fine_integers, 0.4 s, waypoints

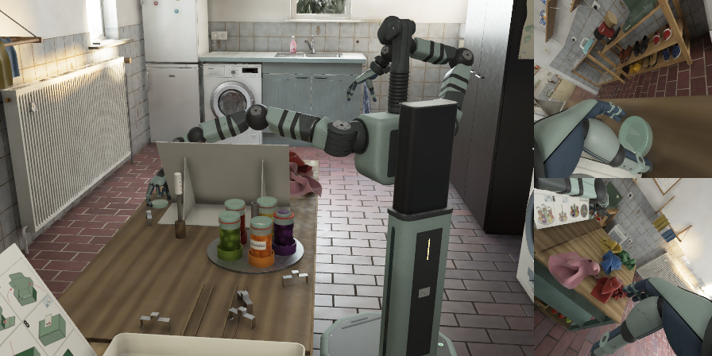R 353 -58 333, 0 -1 -100, 63 78 -1, 81, tips 13 -10 103, 18 89 104, 3 90 105, -11 90 102. L 365 758 33, 0 0 -100, 42 -91 0, 73, tips 12 4 105, 20 -82 105, 5 -81 105, -8 -34 55. Base. Camera -1467 1177 720, 86 -39 -31, -41 -91 0
35316,-5759,33302,-10530,-29583,99,8060,1254,-1038,10328,1774,8902,10426,331,8964,10527,-1054,8993,10217,36548,75804,3269,30668,6756,20,7252,1235,356,10453,1954,-8180,10535,544,-8133,10509,-825,-3373,5503,0,0,0

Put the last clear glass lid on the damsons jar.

35311,-5780,33299,-10530,-29581,97,8060,1251,-1032,10330,1776,8896,10428,329,8961,10529,-1056,8988,10219,36559,75834,2308,30675,6753,36,7287,1247,373,10454,2000,-8116,10531,536,-8097,10502,-844,-3368,5437,-12,-4,0
